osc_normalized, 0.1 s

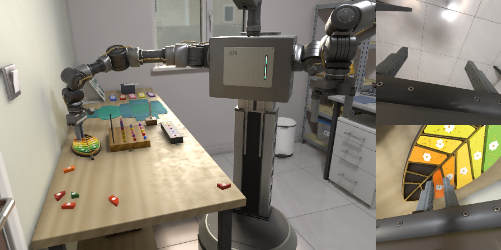R 433 -720 38, 0 0 -100, 94 33 0, 19. L 384 330 237, 0 0 -100, -66 75 0, 110. Base. Camera 1340 286 515, -85 -41 -33, -42 91 -3

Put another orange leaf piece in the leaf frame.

[0.000, 0.000, 0.000, 0.000, 0.000, 0.000, 0.38, 0.000, 0.000, 0.000, 0.000, 0.000, 0.000, -1.00, 0.000, 0.000, 0.000]
